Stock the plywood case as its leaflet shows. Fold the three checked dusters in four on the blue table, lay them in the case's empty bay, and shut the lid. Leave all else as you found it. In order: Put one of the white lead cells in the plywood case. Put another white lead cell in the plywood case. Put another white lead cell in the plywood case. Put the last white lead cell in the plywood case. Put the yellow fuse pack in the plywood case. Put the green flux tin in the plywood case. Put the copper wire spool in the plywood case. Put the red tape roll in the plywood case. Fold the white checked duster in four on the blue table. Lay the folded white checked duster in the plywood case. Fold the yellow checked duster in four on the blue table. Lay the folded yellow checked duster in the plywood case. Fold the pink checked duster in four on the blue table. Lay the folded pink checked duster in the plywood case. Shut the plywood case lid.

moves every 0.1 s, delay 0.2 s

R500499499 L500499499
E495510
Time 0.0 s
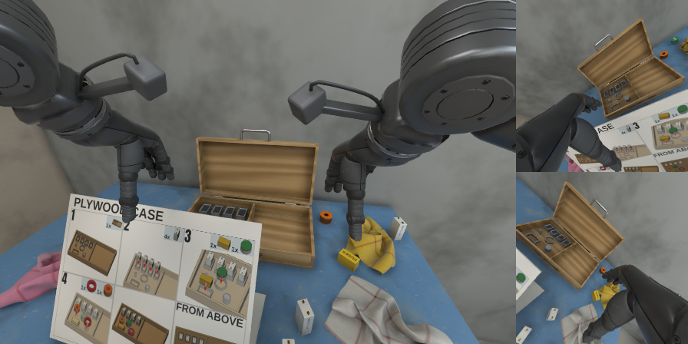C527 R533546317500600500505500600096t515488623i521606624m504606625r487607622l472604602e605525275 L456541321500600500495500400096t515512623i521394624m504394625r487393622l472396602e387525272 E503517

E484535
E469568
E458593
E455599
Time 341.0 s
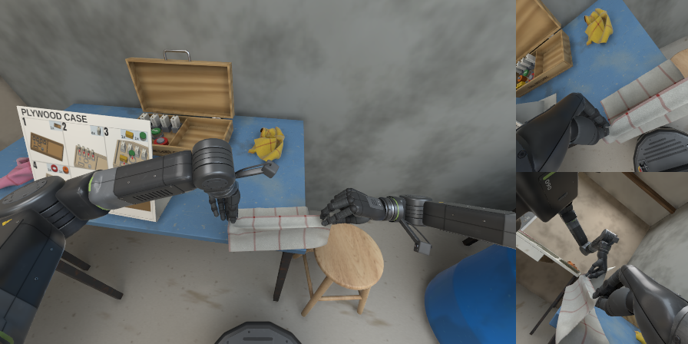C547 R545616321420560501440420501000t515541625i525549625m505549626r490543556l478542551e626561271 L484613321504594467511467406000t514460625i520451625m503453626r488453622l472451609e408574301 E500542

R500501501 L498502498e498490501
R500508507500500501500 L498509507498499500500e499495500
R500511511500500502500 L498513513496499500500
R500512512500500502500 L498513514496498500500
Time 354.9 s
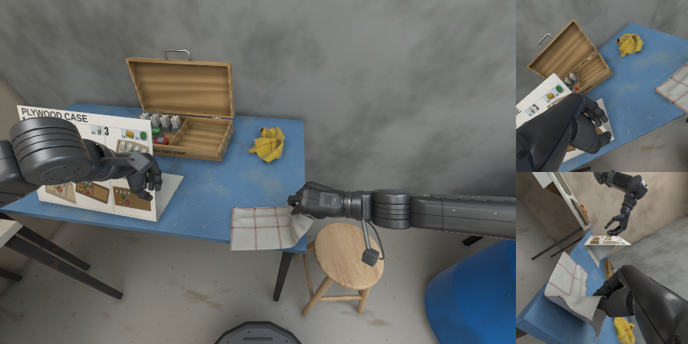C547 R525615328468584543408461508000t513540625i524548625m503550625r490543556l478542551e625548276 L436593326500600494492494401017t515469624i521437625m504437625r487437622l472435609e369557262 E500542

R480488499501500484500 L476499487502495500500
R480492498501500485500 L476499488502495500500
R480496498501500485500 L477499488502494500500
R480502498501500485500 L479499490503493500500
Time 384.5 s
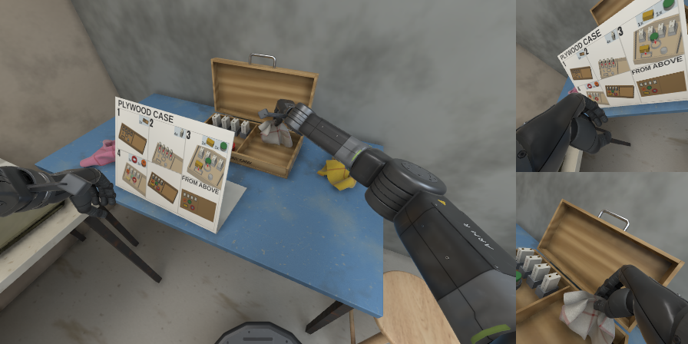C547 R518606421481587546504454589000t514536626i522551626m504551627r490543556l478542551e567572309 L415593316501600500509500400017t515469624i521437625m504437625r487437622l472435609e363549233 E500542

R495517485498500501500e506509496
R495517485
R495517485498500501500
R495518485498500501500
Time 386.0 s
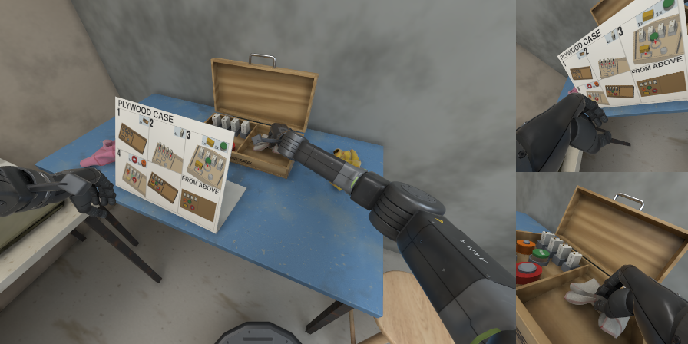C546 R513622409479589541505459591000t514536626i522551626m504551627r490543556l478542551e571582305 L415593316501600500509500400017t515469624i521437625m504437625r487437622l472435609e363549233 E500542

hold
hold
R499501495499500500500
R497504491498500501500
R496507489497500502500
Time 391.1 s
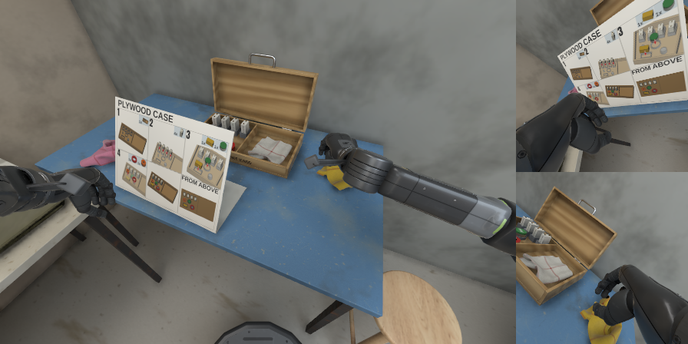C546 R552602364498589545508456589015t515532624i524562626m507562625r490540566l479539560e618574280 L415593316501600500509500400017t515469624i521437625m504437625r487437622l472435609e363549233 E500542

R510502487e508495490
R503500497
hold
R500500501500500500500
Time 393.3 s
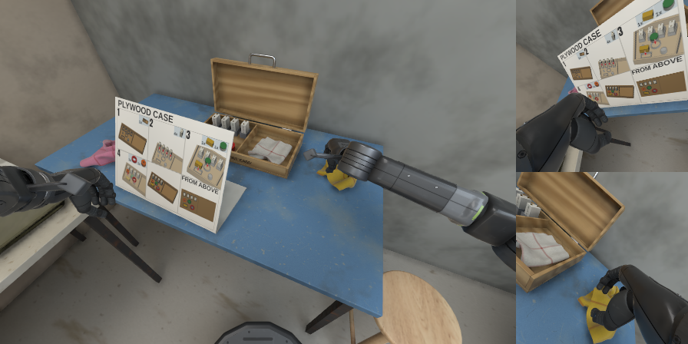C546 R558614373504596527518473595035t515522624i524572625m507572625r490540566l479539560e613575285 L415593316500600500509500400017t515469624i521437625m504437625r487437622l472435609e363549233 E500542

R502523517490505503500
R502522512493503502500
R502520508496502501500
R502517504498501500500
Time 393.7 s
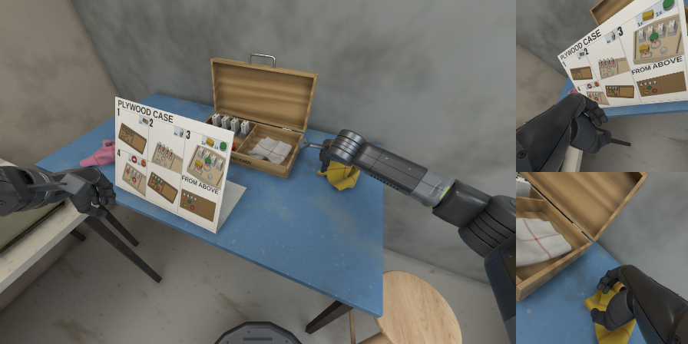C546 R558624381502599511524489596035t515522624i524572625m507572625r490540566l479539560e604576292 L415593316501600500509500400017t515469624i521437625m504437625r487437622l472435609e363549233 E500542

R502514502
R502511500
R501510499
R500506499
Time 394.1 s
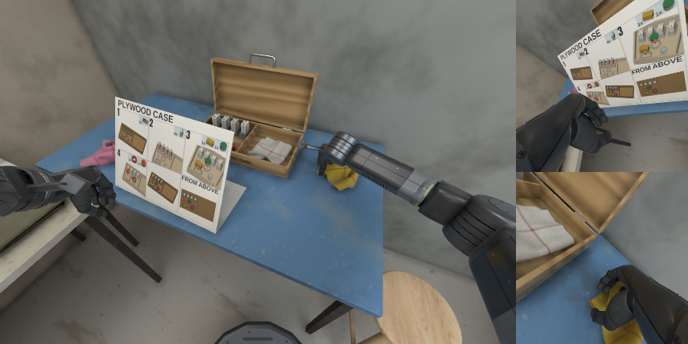C546 R558631384502600507526493596035t515522624i524572625m507572625r490540566l479539560e601579294 L415593316501600500509500400017t515469624i521437625m504437625r487437622l472435609e363549233 E500542

hold
Rt501500501
Rt501499501
hold
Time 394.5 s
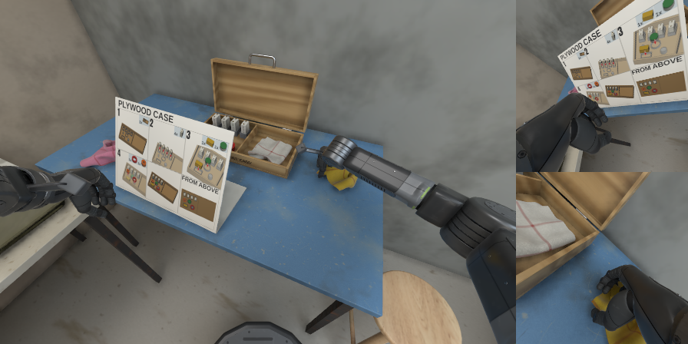C546 R558633384502600507526493596035t514522624i524572625m507572625r490540566l479539560e600580294 L415593316501600500509500400017t515469624i521437625m504437625r487437622l472435609e363549234 E500542

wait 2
R502502500497500501500
R502502500494500502500t502499501
hold
Rt501498500
Rt501498500
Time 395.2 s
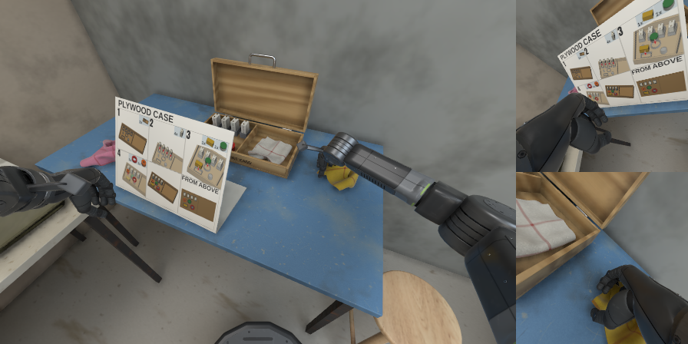C546 R559633384500600502526498597035t515522625i524572625m507572625r490540566l479539560e599580295 L415593316501600500509500400017t515469624i521437625m504437625r487437622l472435609e363549233 E500542

R501501499
hold
Rt500505500i500495500m500495500
hold
Rt500506500i500495500m500495500
Rt500506500i500495500m500495500
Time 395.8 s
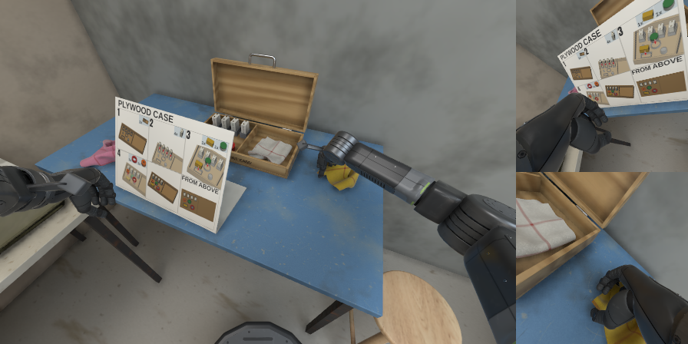C546 R559633384500600502526499597032t515522625i524569625m507569625r490540566l479539560e599579295 L415593316501600500509500400017t515469624i521437625m504437625r487437622l472435609e363549233 E500542

Rt500506500i500495500m500495500
Rt500507499i500495500m500495500
Rt500507499i500495500m500495500
Rt500506499i500495500m500495500
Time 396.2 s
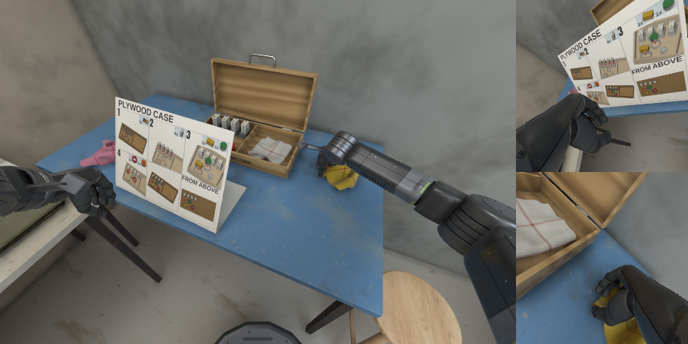C546 R559633384500600502526499597020t515528625i524563625m507563625r490540566l479539560e599579295 L415593316501600500509500400017t515469624i521437625m504437625r487437622l472435609e363549234 E500542

Rt500504500i500495500m500495500
R501501499t500504500i500495500m500495500
Rt500504500i500494500m500495500
Rt500505500i500494500m500495500
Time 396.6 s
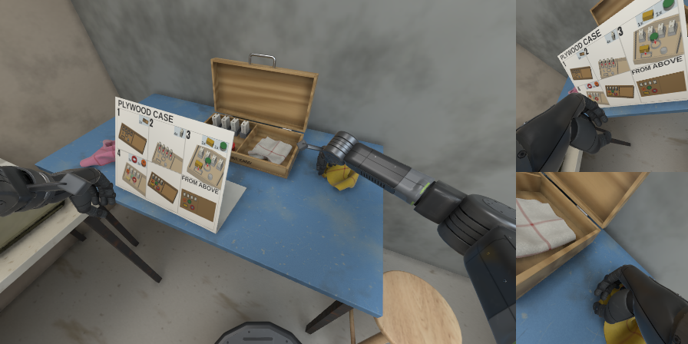C546 R559634384500600502526498597008t515534624i524557626m507556625r490540566l479539560e599579295 L415593316501600500509500400017t515469624i521437625m504437625r487437622l472435609e363549233 E500542

Rt500505500i500494499m500495500
Rt500506500i500494499m500495501
Rt500507500m500496500
Rt500507499
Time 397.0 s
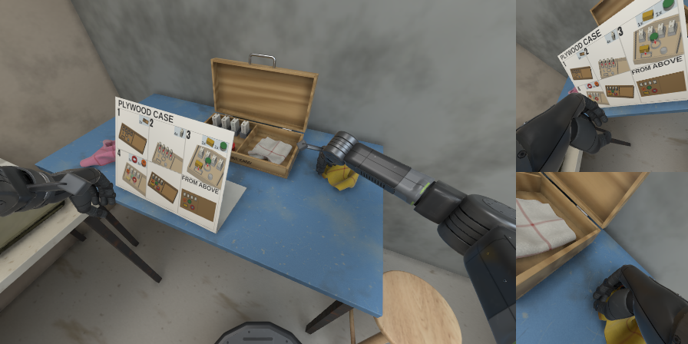C546 R559633384500600502526498597000t515537625i524549625m507550625r490540566l479539560e599579295 L415593316501600500509500400017t515469624i521437625m504437625r487437622l472435609e363549234 E500542

Rt500508499
Rt500509497i498498499m499496498
Rt502519493i497493498m498491496r500500498l500500498
Rt503527487i496489495m498487493r500500497
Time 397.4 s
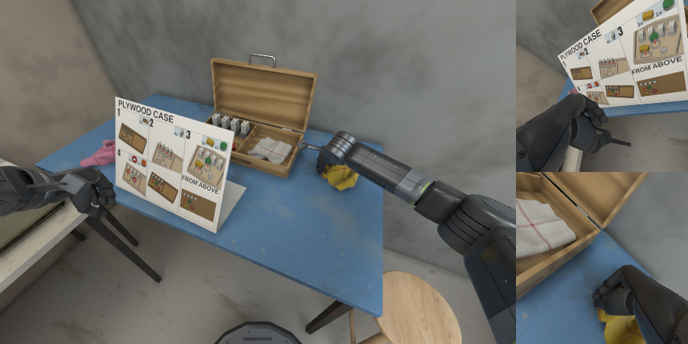C546 R559633384500600502526498597000t515540626i525548625m507548626r490540566l479539560e599579295 L415593316501600500509500400017t515469624i521437625m504437625r487437622l472435609e363549234 E500542

Rt503527487i496487495m499487493r500500497l501500497
Rm499489493r500500497
Ri494489495r500500497l501501498
Rr500500497l500500498
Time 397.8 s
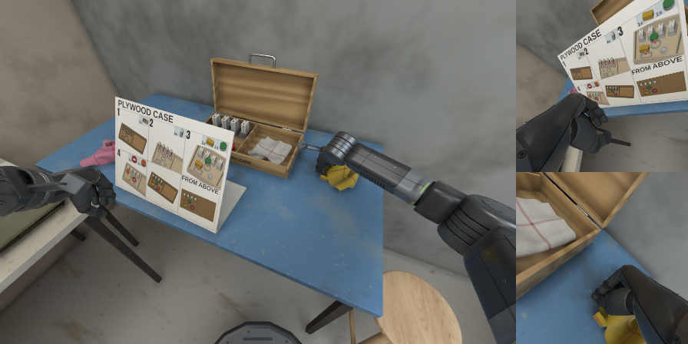C546 R559634384500600502526498597000t516547623i526547625m505543624r490540563l479539557e599579295 L415593316501600500509500400017t515469624i521437625m504437625r487437622l472435609e363549233 E500542

Rr500500497l500500498
Rr500501497l500500498
Rl500501498
Rr500501498l500501498
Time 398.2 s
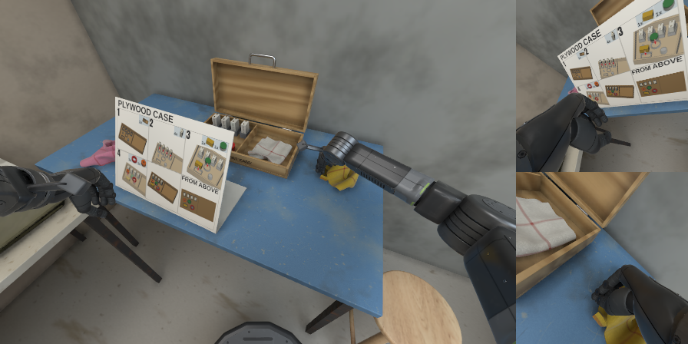C546 R559634384500600502526498597000t517547623i526547625m506544624r490540559l479540554e599579295 L415593316501600500509500400017t515469624i521437625m504437625r487437622l472435609e363549233 E500542

Rl500501498
Rr499501499
Rr499501499l500501499
Rr500501499
Rr500501499
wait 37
R500494499500497500500t501521490m498492495e503493500
R500488499500493500500t500511494i496496498m499499498r500499502l500499501
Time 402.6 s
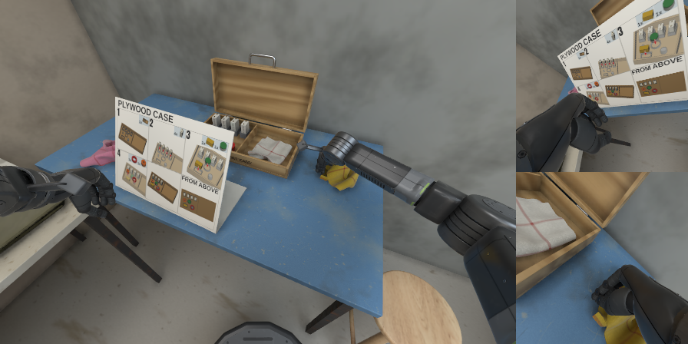C546 R559634384500600502526498597000t517547623i526547625m506544624r490543556l478542551e599579295 L415593316501600500509500400017t515469624i521437625m504437625r487437622l472435609e363549233 E500542

R500484498501492500500t499493500i498508501m501513502r500498506l501499503
R500487495500493500500t499483501i498515500m502522502l501497506
R500490490t499479502i499517500m501519502l501498507
R501494487t498482502m500515501r500500502
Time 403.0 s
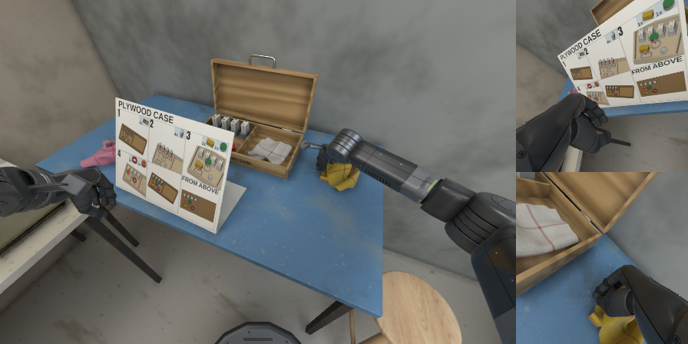C546 R558630383500600502518498598000t517547622i525553626m506548623r490541560l478541553e601577294 L415594316501600500509500400017t515469624i521437625m504437625r487437622l472435609e363549233 E500542

R500498487i499506500m499506500r500500502
R501502490r500500502
R501506494r500500502
R502510497r500500502
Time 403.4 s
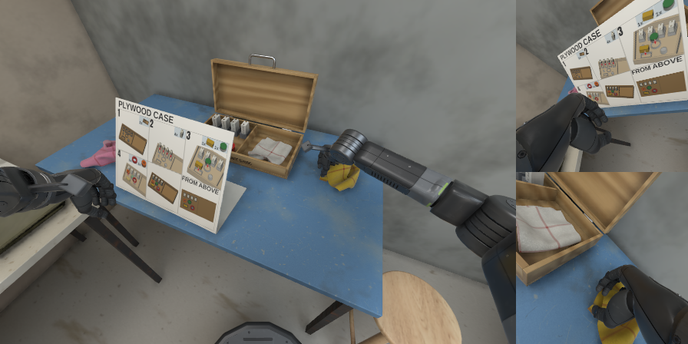C546 R558629379500600502516498599026t515527624i524567625m507568625r490541563l479539559e604576292 L415594316501600500509500400017t515469624i521437625m504437625r487437622l472435609e363549234 E500542

R502510498
R503509498r500500501
R505506498
R506504498
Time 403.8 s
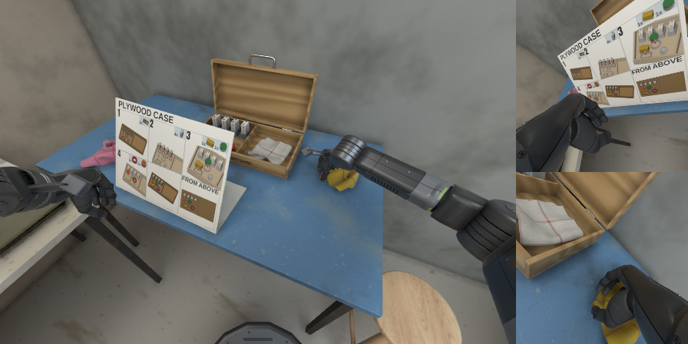C546 R559632378500600501516499599027t515526624i523567625m506568625r490540565l479539559e605578291 L415594316501600500509500400017t515469624i521437625m504437625r487437622l472435609e363549233 E500542

R504501498
hold
hold
hold
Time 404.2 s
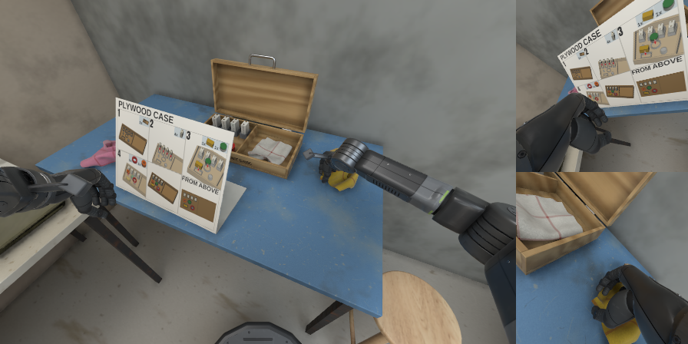C546 R560634377500600502516498599027t515526624i523567625m506568625r490540566l479539559e606579290 L415594316501600500509500400017t515469624i521437625m504437625r487437622l472435609e363549234 E500542

hold
Rt500504500i500496500m500496500
R500500500
Ri500496500m500496500
Rt500504500i500496500m500496500
Ri500496500m500496500
Rt500504500i500495500m500496500
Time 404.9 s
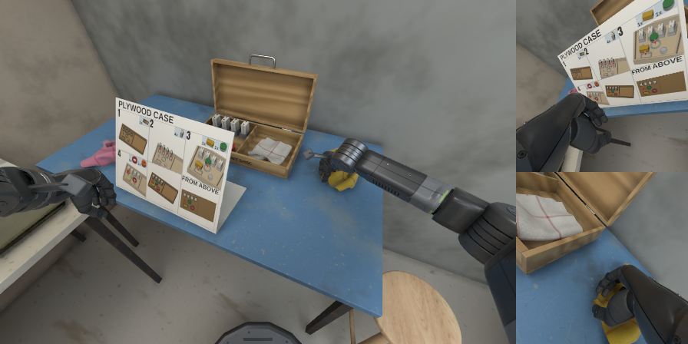C546 R560634377500600501516499599020t515529624i523564625m506564625r490540566l479539559e606579290 L415594316501600500509500400017t515469624i521437625m504437625r487437622l472435609e363549234 E500542

Rt500504500i500495500m500496500
Rt500505500i500495500m500496500
Rt500505500i500495500m500496500
Rt500505500i500495500m500496500
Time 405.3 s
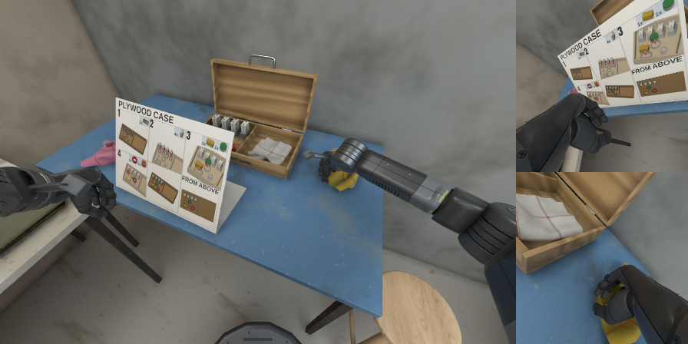C546 R560634377500600501516499599011t515532624i523558625m506559625r490540566l479539559e606579290 L415594316501600500509500400017t515469624i521437625m504437625r487437622l472435609e363549234 E500542

Rt500506500i500495500m500495500
Rt500506499i500494499m500495500
Rt500507499m500495500
Rt500507500i500496499m500495500
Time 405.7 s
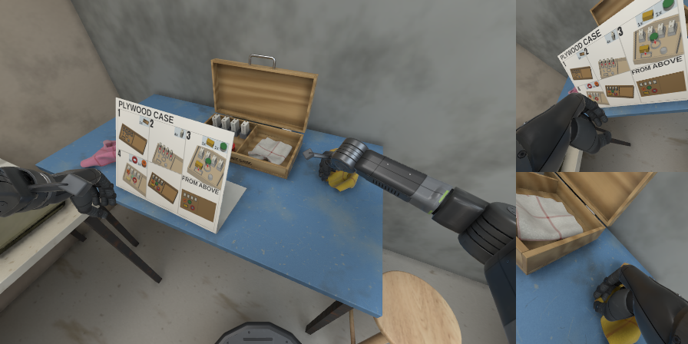C546 R560634377500600501516499599002t515536625i524552626m506554625r490540566l479539559e606579290 L415594316501600500509500400017t515469624i521437625m504437625r487437622l472435609e363549234 E500542

Rm500495499
Rt500507498m499497499
Rt501513495i498496498m499494497r500500498l500500499
Rt501516494i498494498m499492496r500500497l501500497
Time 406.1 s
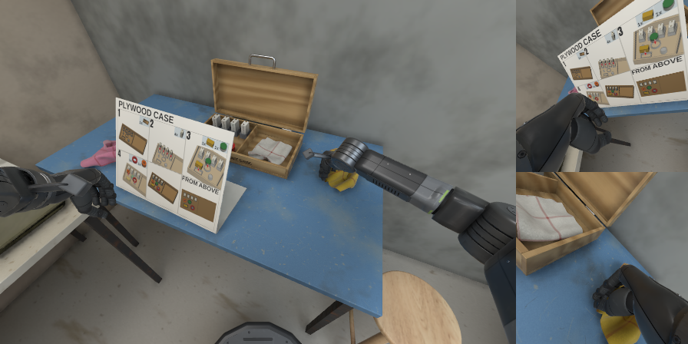C546 R560634377500600502516498599000t515538626i524548625m507551626r490540566l479539559e606579290 L415594316501600500509500400017t515469624i521437625m504437625r487437622l472435609e363549234 E500542

Rr500500497
R500501499r500500497l501501497
Rr500500497
R500500499t502520493i497494497m499490495r500500497l500500498
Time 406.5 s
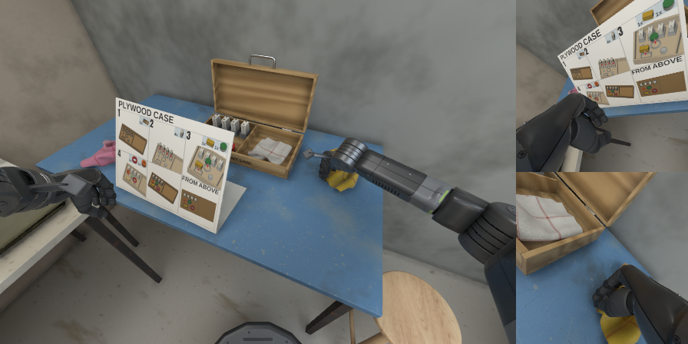C546 R560634377500600502516498599000t515539625i524546624m507551626r490540563l479539557e606579290 L415594316501600500509500400017t515469624i521437625m504437625r487437622l472435609e363549234 E500542

R500499499t502523491i496493496m499488494r500500497l500500498
R500497499l500500498
R500495499i497493497r500501498l500501498
R500491499i498492497r500501498
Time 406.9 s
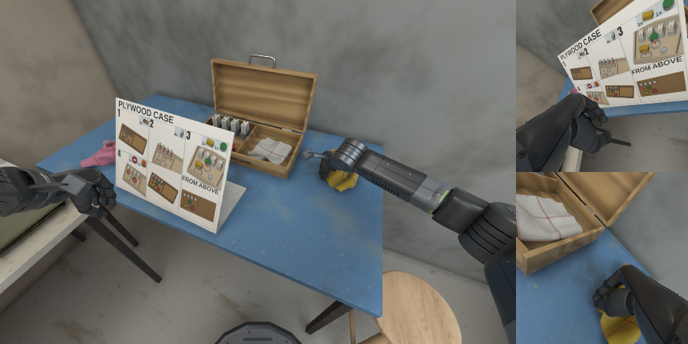C546 R560634377500600501516498599000t516540625i523546624m509551626r490540559l479539554e606579290 L415594316501600500509500400017t515469624i521437625m504437625r487437622l472435609e363549234 E500542

R500488498l500501499
R499485498r499501499l500501499
R499484498
R499483498r500501499l500501499
